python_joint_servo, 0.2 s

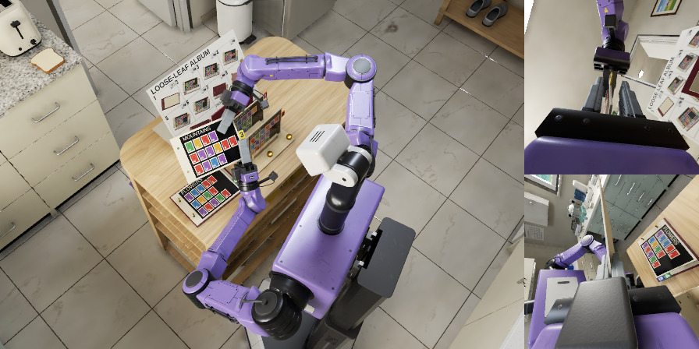R joints 133 69 47 104 6 -72 -7, 485 -188 305, 2 90 -44, 58 -37 -73, 7. L joints 52 5 84 92 108 -75 -130, 423 -198 258, 51 -53 68, 58 -37 -72, 30. Torso joints 795. Base. Camera 19 495 1453, 21 -45 -87, -88 -47 3
right.servo_j([2.328, 1.202, 0.813, 1.813, 0.108, -1.254, -0.121])
right.gripper.move(0.007)
left.servo_j([0.916, 0.094, 1.475, 1.612, 1.889, -1.306, -2.272])
left.gripper.move(0.030)
torso.move(0.795)
base.move(0.000, 0.000, 0.000)

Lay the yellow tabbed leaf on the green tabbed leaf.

right.servo_j([2.328, 1.202, 0.814, 1.813, 0.109, -1.253, -0.122])
right.gripper.move(0.000)
left.servo_j([0.923, 0.086, 1.481, 1.606, 1.896, -1.296, -2.277])
